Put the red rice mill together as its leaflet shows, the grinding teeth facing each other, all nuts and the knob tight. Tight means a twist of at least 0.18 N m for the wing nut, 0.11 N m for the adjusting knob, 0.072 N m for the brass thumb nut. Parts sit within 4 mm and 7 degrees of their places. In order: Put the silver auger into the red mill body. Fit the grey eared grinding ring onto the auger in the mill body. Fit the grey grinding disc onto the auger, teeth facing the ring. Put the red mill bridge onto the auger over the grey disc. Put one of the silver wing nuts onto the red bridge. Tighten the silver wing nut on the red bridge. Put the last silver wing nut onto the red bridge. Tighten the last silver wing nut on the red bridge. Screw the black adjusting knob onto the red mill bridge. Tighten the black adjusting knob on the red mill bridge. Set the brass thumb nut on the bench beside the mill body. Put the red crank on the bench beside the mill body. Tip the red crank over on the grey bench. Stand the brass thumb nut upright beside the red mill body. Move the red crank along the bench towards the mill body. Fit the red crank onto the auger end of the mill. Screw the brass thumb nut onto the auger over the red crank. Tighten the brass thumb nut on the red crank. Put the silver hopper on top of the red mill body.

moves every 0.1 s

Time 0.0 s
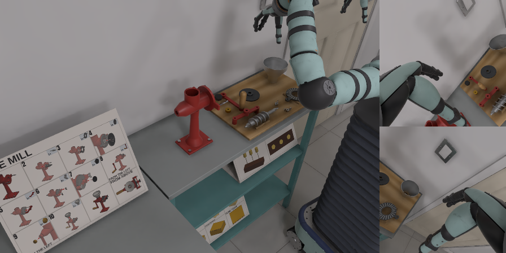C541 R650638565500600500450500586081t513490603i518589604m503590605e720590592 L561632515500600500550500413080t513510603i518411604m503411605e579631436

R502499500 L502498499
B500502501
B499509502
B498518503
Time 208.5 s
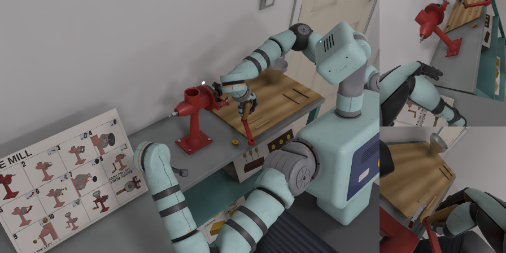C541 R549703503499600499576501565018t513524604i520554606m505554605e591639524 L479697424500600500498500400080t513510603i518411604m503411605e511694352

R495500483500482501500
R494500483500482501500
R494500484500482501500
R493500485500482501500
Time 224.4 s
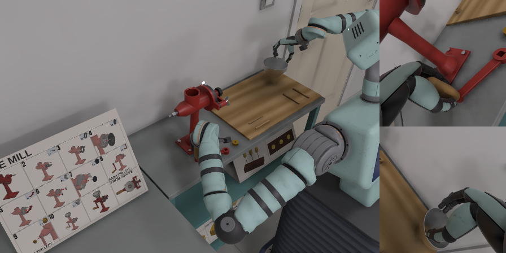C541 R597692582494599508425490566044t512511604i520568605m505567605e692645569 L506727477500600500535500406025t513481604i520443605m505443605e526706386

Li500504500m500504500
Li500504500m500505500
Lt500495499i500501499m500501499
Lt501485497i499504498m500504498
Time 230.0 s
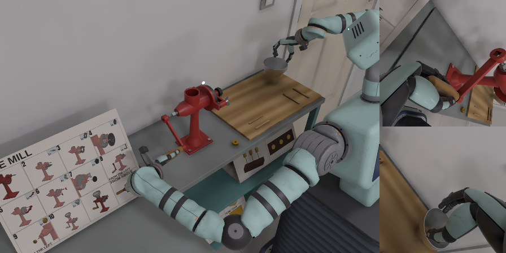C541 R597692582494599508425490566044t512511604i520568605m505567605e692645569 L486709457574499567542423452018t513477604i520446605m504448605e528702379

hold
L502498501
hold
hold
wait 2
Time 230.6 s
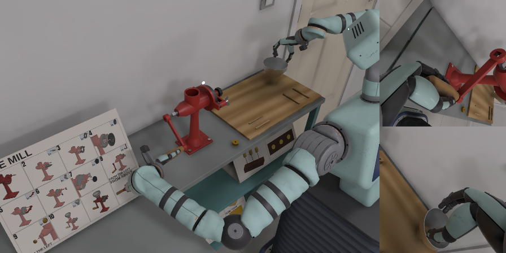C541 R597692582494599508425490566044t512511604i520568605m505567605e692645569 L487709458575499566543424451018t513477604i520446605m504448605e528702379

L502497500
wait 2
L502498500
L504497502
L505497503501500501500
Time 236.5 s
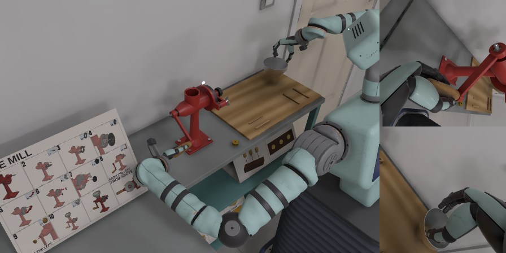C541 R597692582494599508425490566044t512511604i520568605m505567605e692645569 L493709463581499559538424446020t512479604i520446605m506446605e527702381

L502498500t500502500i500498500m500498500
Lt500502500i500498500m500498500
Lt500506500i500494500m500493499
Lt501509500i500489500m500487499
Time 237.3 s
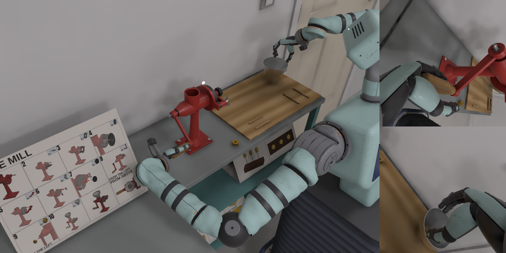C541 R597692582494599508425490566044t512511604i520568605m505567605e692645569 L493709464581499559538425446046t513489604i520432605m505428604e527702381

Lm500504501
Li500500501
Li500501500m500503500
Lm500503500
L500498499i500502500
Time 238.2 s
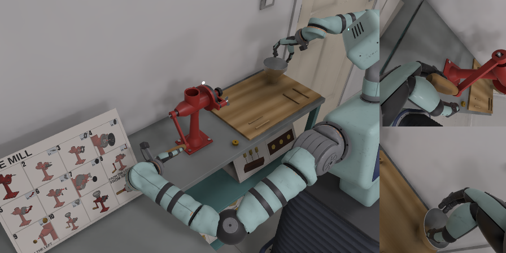C541 R597692582494599508425490566044t512511604i520568605m505567605e692645569 L487709459581499559538425446044t513489604i520432605m505433605e526701383

L479497481499501503500m501500500
L479496483500502506500m501500500
L484497487499505512500m500499500
L488496491498506516500
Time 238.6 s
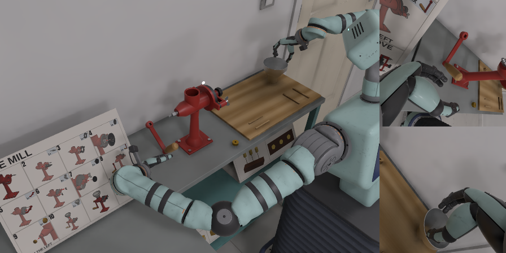C541 R597692582494599508425490566044t512511604i520568605m505567605e692645569 L478709452583511554545429445044t513489604i520432605m506433605e521696386

L492495493498507517500
L495494495498508517500
L498494497499508517500
L501495499499509517500
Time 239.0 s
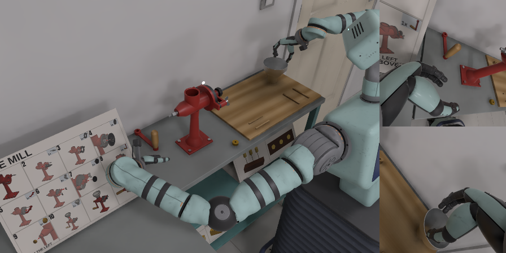C541 R597692582494599508425490566044t512511604i520568605m505567605e692645569 L476708450584533544555441441044t513489604i520432605m505432605e519693388

L503495501498509516500
L505494503498510516500
L509495505498510515500
L511495506498510515500
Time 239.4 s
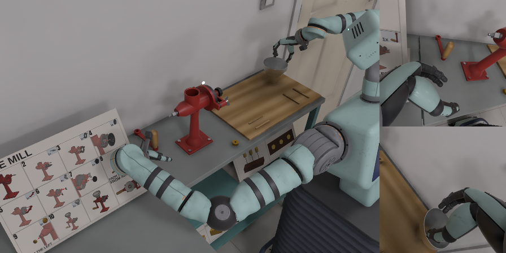C541 R597692582494599508425490566044t512511604i520568605m505567605e692645569 L477707451580552532558451435044t513489604i520432605m505432605e519693388

L514496508498511515500e500506503
L517497510498512514500e501508504
L519497513498512514500e501507504
L522497515498512514500e500506504
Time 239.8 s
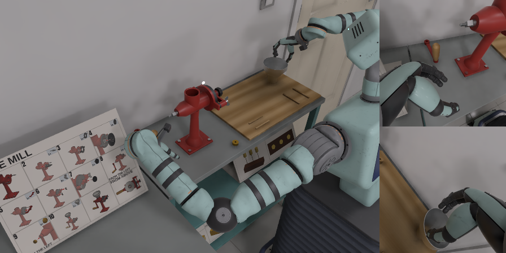C541 R597692582494599508425490566044t512511604i520568605m505567605e692645569 L485707455568572514555463425044t513489604i520432605m505432605e520696388

L525498516498513513500e501508504
L527499518499513512500
L530500520499513512500
L532501521499514512500
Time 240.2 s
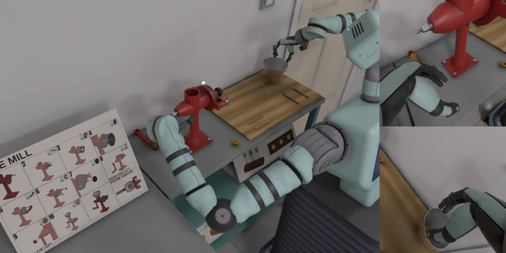C541 R597692582494599508425490566044t512511604i520568605m505567605e692645569 L496708463554584500545471416044t513489604i520432605m505432605e520699390

L533502522500515511500e498510514
L535503524500515510500e498512517
L537505525500515510500e497511519
L537506526501515509500e497511521
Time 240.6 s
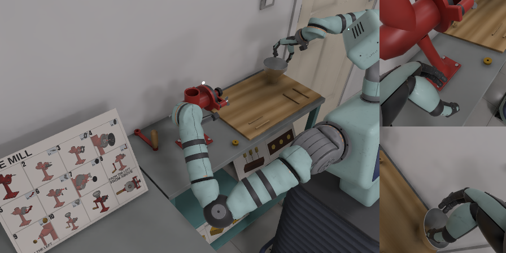C541 R597692582494600508425490566044t512511604i520568605m505567605e692645569 L511711474538592488529476407044t513489604i520432605m505432605e519703396

L537507526502515509500e498513524
L537507525502516509500e499514526
L536508524503516508500e501516528
L535509524504516507500e503518528
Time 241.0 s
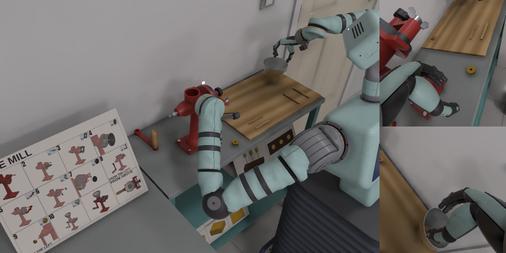C541 R597692582494599508425490566044t512511604i520568605m505567605e692645569 L526715485521596484508482402044t513489604i520432605m505432605e519708407

L533510522505517507500e506519528
L530510520505517506500e510521526
L526510517506516506500e514522523
L522510514507516506500e518524519
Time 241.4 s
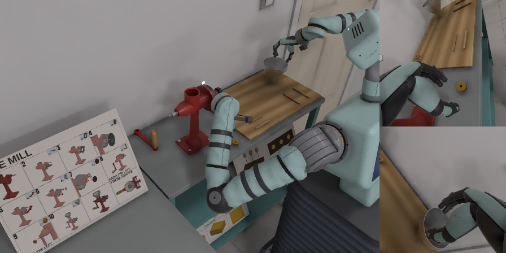C541 R597692582494599508425490566044t512511604i520568605m505567605e692645569 L537720493509599487487488401044t513489604i520432605m505432605e522717417

L518511510508516505500
L513510507508515504500
L508507504507511503500
L504504501505507502500
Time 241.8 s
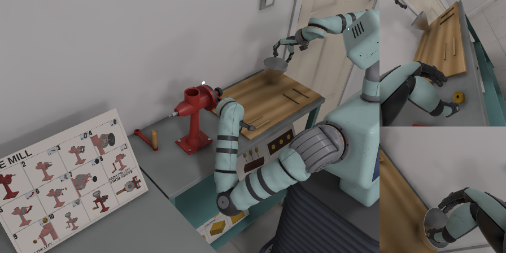C541 R597692582494599508425490566044t512511604i520568605m505567605e692645569 L543725497501600497467498406044t513489604i520432605m505432605e531726421

hold
L500499499500501501500
L500499499
hold
hold
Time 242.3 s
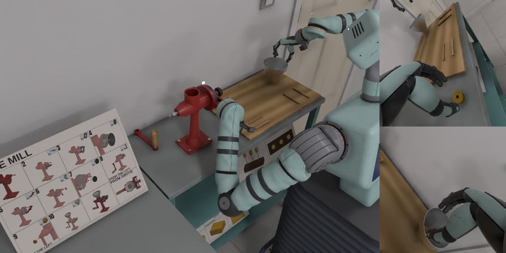C541 R597692582494599508425490566044t512511604i520568605m505567605e692645569 L543725497499600499464499407044t513489604i520432605m505432605e532727421

hold
L500499499
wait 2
L500500499t500499500m500501500
L500506498501500499500t500497500i500501500
L500512498t500492500i500504500m500504499
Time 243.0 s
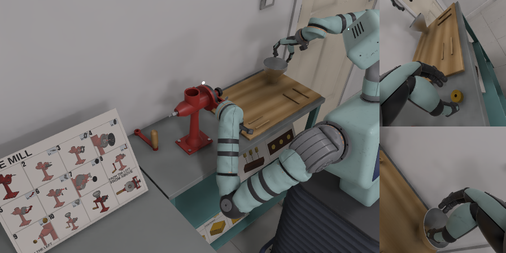C541 R597692582494599508425490566044t512511604i520568605m505567605e692645569 L543727497500600500464500407043t513489604i520433605m505433605e533728420

L500515499501500500500t500498500i500501500m500501500e518514499
L501515499t500494500i500504500m500504500e519514500
L501512499t500502500i500499500m500499500
L500507499
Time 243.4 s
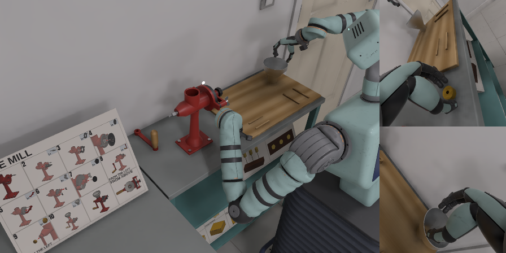C541 R597692582494599508425490566044t512511604i520568605m505567605e692645569 L542734497500600500464500407036t513484604i520435605m505435605e541734419

L500503499i500499500
Lt500502500
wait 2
Lt500495500i500505500m500504500
hold
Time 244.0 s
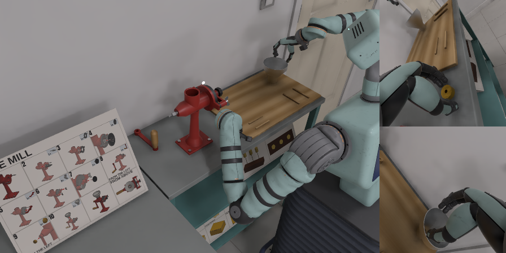C541 R597692582494599508425490566044t512511604i520568605m505567605e692645569 L542735497500600500464500407039t513486604i520435605m505434605e541734419

Li500505500m500504500
Lt500496500i500505500m500504500
Lt500496500i500505500m500504500
Li500505500m500504500
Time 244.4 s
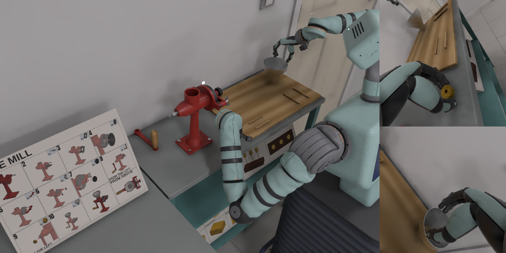C541 R597692582494599508425490566044t512511604i520568605m505567605e692645569 L542735497500600500464500407027t513481604i520442605m505440605e541734419

Lt500496500i500505500m500504500
Lt500496500i500505500m500504500
Lt500496500i500505500m500504500
Lt500501500i499500500m500504500
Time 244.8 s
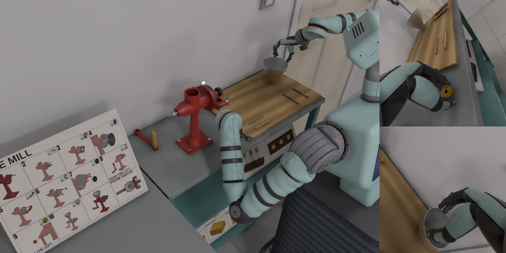C541 R597692582494599508425490566044t512511604i520568605m505567605e692645569 L542735497500600500464500407020t513478605i521446606m505444605e541734419

Lm500504501
Lt500498499i499503499m500499500
Lt500492498i500506499m500501499
Lt501487497i500507498m500502498
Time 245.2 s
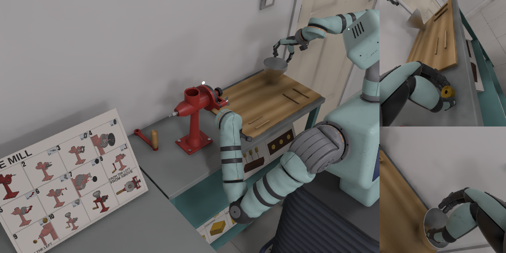C541 R597692582494599508425490566044t512511604i520568605m505567605e692645569 L542735497500600500464500407020t513478604i520447605m505445605e541734419

Lm500504499
Lt501490498m500504499
hold
Lt502490498
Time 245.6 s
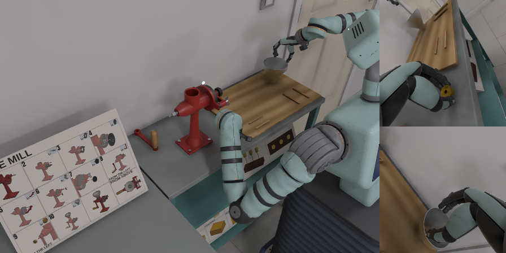C541 R597692582494599508425490566044t512511604i520568605m505567605e692645569 L542735497500600500464500407018t512477604i521447605m506446605e541734419

hold
L501495499t502489497i498506498m500504498
L501489499
L500484499500499499500i498507498
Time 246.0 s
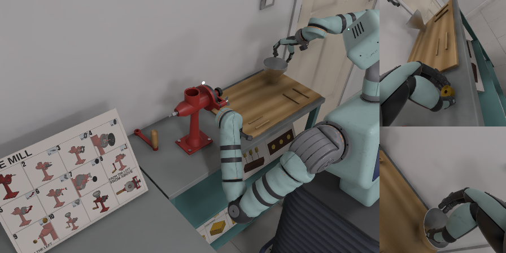C541 R597692582494599508425490566044t512511604i520568605m505567605e692645569 L543733497500600500464500407017t513477604i520447605m506446605e539733419

L499479499499496497500t501488497
L497479498498493493500m499505498e483487503
L496484497497490490500e488490500
L494488495497488489500t502487497i499508498e490491495
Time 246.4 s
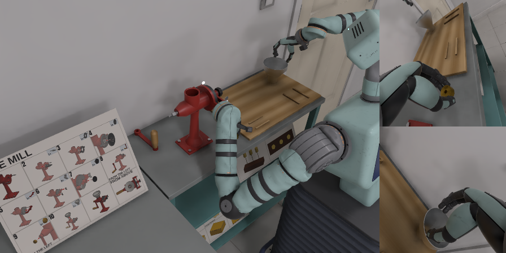C541 R597692582494599508425490566044t512511604i520568605m505567605e692645569 L542725496510599498473500404017t513477604i520447605m505446605e532727419

L491489493497487488500e491491492
L489489491497487488500t502487496e492492490
L488489489497487488500e493492488
L486489487497487488500e494491486
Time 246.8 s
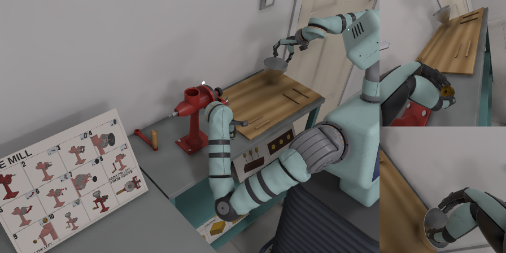C541 R597692582494599508425490566044t512511604i520568605m505567605e692645569 L537721493528596497493499400017t513476604i520447606m505446605e529724414

L483489486497487489500e495491484
L482489485497487489500e496490484
L480489484498487488500e496491483
L478488484498487488500e496491483
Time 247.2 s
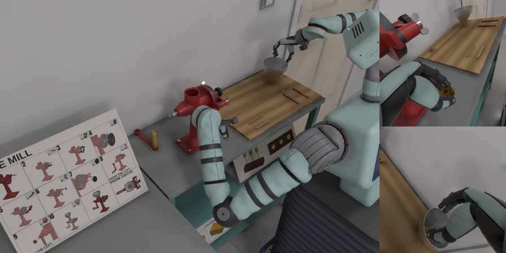C541 R597692582494599508425490566044t512511604i520568605m505567605e692645569 L530716486546589501513494401017t513476604i520447606m505446605e527719406

L476488483498487488500e496490484
L475488483498487488500e497489484
L474488483499487488500e498489485
L473488482499487488500e498489486
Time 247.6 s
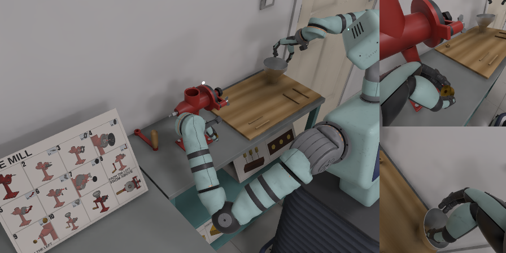C541 R597692582494599508425490566044t512511604i520568605m505567605e692645569 L519711480561579509531488406017t513476604i520447606m505446605e526715398

L472488482499487488500e497489488
L470488484499487488500e496488491
L469487485499487488500t500487496i499509497e495487493
L470487486500488488500e494487495
